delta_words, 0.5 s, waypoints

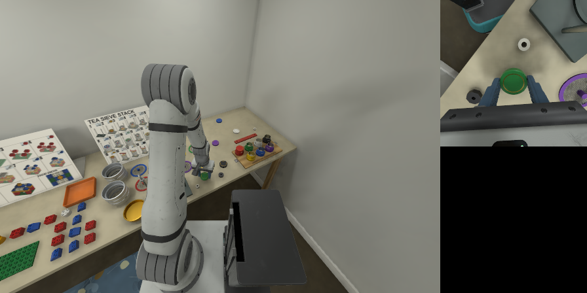R -88 706 460, 0 100 0, -98 0 22, 48. Base. Head -90 46. Camera 738, 0 72 70, 100 0 0

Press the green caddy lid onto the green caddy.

R right 63 up 60 away 51 tipaway 0 close 11 B500500500 E501500
